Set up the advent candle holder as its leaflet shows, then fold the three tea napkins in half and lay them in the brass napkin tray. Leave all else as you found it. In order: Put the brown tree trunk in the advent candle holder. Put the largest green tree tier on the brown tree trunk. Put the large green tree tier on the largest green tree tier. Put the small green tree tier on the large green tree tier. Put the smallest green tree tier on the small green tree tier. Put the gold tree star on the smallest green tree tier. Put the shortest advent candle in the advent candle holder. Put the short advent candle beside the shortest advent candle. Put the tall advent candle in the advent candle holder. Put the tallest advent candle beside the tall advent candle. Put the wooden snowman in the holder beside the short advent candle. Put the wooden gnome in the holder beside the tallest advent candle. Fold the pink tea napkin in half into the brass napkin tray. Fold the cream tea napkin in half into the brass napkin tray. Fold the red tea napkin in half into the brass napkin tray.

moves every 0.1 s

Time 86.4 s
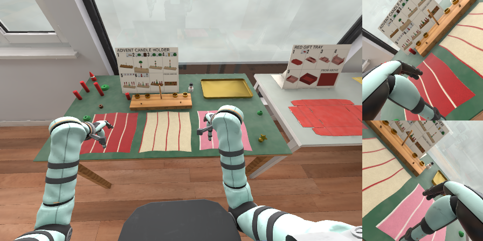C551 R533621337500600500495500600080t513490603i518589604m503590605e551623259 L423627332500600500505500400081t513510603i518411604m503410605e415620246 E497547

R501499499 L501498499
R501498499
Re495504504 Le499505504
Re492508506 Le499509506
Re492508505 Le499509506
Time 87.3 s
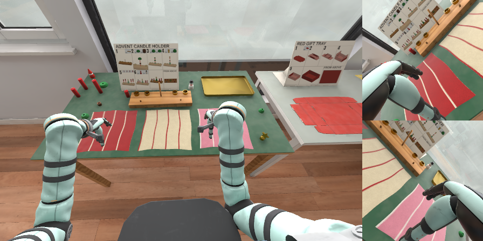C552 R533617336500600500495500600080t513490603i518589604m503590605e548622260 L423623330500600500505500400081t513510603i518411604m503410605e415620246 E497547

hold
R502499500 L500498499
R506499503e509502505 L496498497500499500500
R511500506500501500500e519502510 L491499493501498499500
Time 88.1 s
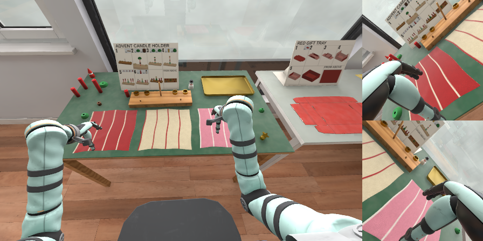C552 R543618343500600499499501600080t513490603i518589604m503590605e566620268 L413623324505600502513501401081t513510603i518411604m503410605e412620239 E497547

R536501524501504500500e542487516 L468500480501493496500
R536500524500504500500e528488513 L467501480501493496500
R535500525501504500500 L466500480501493497500
R535501525501504500500 L466500480501493497500
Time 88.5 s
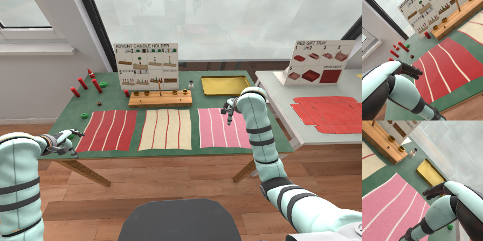C552 R559619355500600500506500600080t513490603i518589604m503590605e580615274 L398624316510599504523502403081t513510603i518411604m503410605e408618229 E497547

R535501524501505500500 L467501480501493496500e495497484
R535501524501505500500 L468501481501493496500e496497486
R535501524501504500500 L467500481501493496500e495496487
R535500524501504500500 L467500480501493497500e495496488
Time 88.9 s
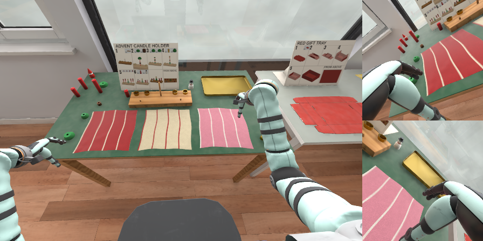C552 R573620364500600499512501599080t513490603i518589604m503590605e587609279 L385625309516598507532501405081t513510603i518411604m503410605e405617222 E497547

R535501524501504500500 L467500480501493497500e495496489
R534501524501504499500 L468500480501493496500e495495491
R530500521501504499500 L472500483501494497500
R524501516501503500500 L477500486501495498500
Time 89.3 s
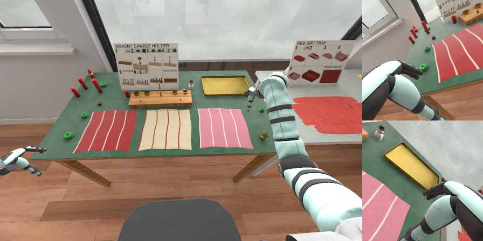C552 R590620377500600500519500598080t513490603i518589604m503590605e592602285 L369625300521597511543501410081t513510603i518411604m503410605e403615218 E497547

R518501512500502500500 L483500489500496498500
R512499508 L489499492500497499500
R506499504501501499500 L494499496
hold
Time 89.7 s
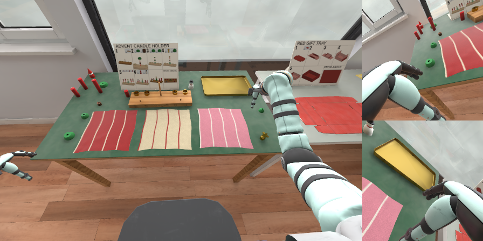C552 R595621381500600500521500598080t513490603i518589604m503590605e593599288 L363626296523597512547500412081t513510603i518411604m503410605e402614216 E497547

L500498499
hold
L501498499
R501499499
hold
R500498499
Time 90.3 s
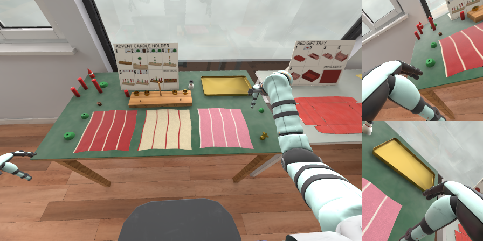C552 R596621381500600500521500598080t513490603i518589604m503590605e593599288 L363626296523597512547500412081t513510603i518411604m503410605e402613216 E497547

R500497499e501505503 L500498499e497505502
Re501510504 Le494507501
Re501513505 Le491508500
Re501512506 Le491507499
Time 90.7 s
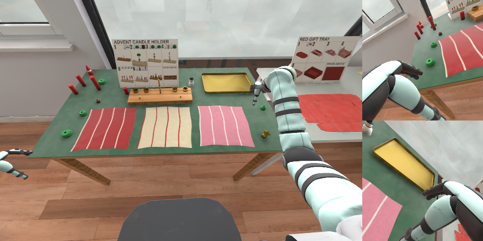C553 R595616379500600500521500598080t513490603i518589604m503590605e594598287 L363621295523597512547500412081t513510603i518411604m503410605e400612214 E497547

Re501514507 L501497499e489508499
Re501516508 Le488508499
R500497499e501517510 Le487509499
Re501517511 Le487508499
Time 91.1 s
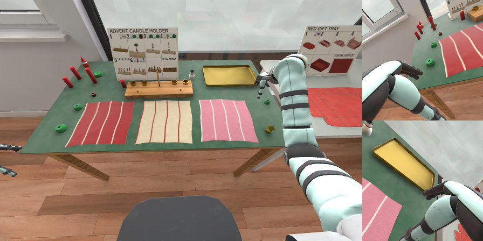C554 R596607375500600500521500598080t513490603i518589604m503590605e595596286 L363612290522597512547500412081t513510603i518411604m503410605e395606209 E497547

R501497499e501517511 Le487507499
Re501517512 Le487506499
Re500517513 Le487506499
R500498499e500517514 Le488506499
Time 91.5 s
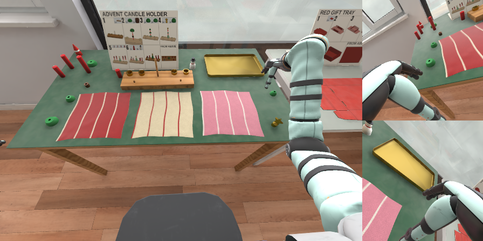C557 R596596369500600500521500598080t513490603i518589604m503590605e595594285 L364601285522597512547500412081t513510603i518411604m503410605e390598202 E497547

Re499515513 Le489506500
R501499499e499514512 L501499499e491505500
Re499511511 Le492504500
R501499499e500509509 Le494503501
